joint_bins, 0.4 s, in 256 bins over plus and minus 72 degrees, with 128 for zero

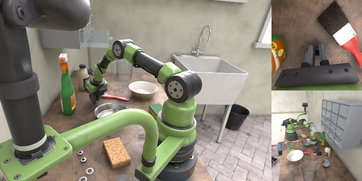R joints 7 74 60 -9 32 -7, 467 -57 31, 31 -4 -95, -12 -99 0, 16. Camera -161 422 466, 55 -71 -44, -77 -63 7

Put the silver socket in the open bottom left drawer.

125 101 160 123 116 142 1
